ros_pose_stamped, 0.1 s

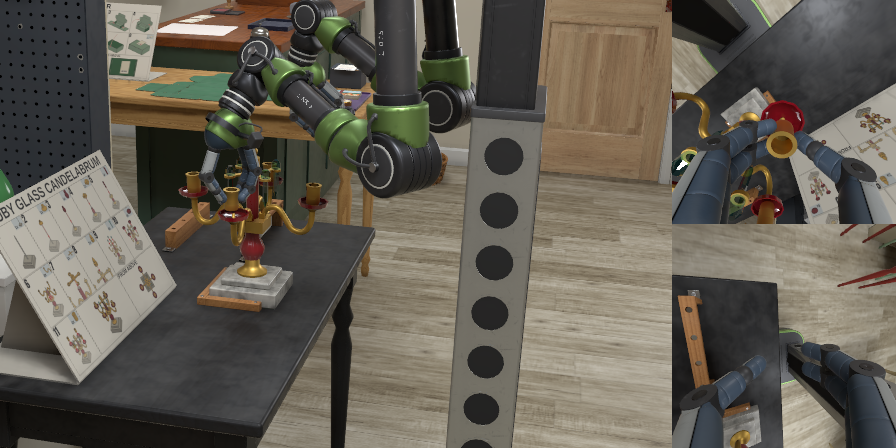R 278 -326 1008, -39 -12 -91, -91 -6 40, 37, tips 0 -28 145, 12 27 146, -12 26 146. L 349 112 974, -1 -2 -100, 66 75 -2, 16, tips 0 17 145, 12 -16 146, -12 -16 146. Base. Camera -165 1730 1491, 19 -93 -32, -98 -21 3
right_pose: {position: {x: 0.2775, y: -0.3263, z: 1.0075}, orientation: {x: 0.719, y: -0.663, z: -0.107, w: 0.182}}
right_gripper: {position: 0.0370}
right_thumb: {thumb_x: 0.0000, thumb_y: -0.0277, thumb_z: 0.1454}
right_index: {index_x: 0.0115, index_y: 0.0265, index_z: 0.1464}
right_middle: {middle_x: -0.0115, middle_y: 0.0262, middle_z: 0.1462}
left_pose: {position: {x: 0.3488, y: 0.1124, z: 0.9742}, orientation: {x: 0.352, y: 0.936, z: -0.012, w: 0.000}}
left_gripper: {position: 0.0164}
left_thumb: {thumb_x: 0.0000, thumb_y: 0.0172, thumb_z: 0.1445}
left_index: {index_x: 0.0115, index_y: -0.0162, index_z: 0.1462}
left_middle: {middle_x: -0.0115, middle_y: -0.0164, middle_z: 0.1456}
base: {forward: 0.0000, left: 0.0000, turn_left: 0.000}

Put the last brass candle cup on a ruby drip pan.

right_pose: {position: {x: 0.2775, y: -0.3261, z: 1.0076}, orientation: {x: 0.718, y: -0.663, z: -0.107, w: 0.182}}
right_gripper: {position: 0.0367}
right_index: {index_x: 0.0115, index_y: 0.0260, index_z: 0.1463}
right_middle: {middle_x: -0.0115, middle_y: 0.0263, middle_z: 0.1461}
left_pose: {position: {x: 0.3431, y: 0.1173, z: 0.9723}, orientation: {x: 0.352, y: 0.936, z: -0.012, w: 0.000}}
left_gripper: {position: 0.0015}
left_thumb: {thumb_x: 0.0000, thumb_y: 0.0033, thumb_z: 0.1395}
left_index: {index_x: 0.0115, index_y: -0.0039, index_z: 0.1419}
left_middle: {middle_x: -0.0115, middle_y: -0.0041, middle_z: 0.1406}
base: {forward: -0.0002, left: 0.0000, turn_left: 0.000}
